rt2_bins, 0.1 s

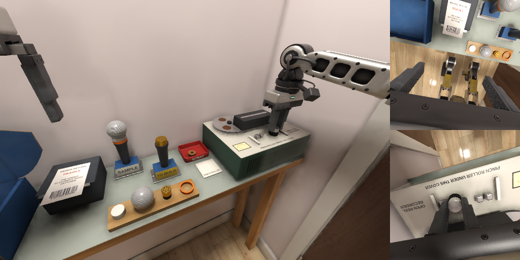R 421 -453 894, -1 0 -100, 1 100 0, 24. L 381 132 1050, 0 0 -100, 0 -100 0, 110. Base. Camera 123 -35 1133, 80 -34 -50, -39 -92 0

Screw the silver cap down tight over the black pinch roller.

0 128 128 128 127 128 82 255 128 128 128 128 128 128 0 128 128 128
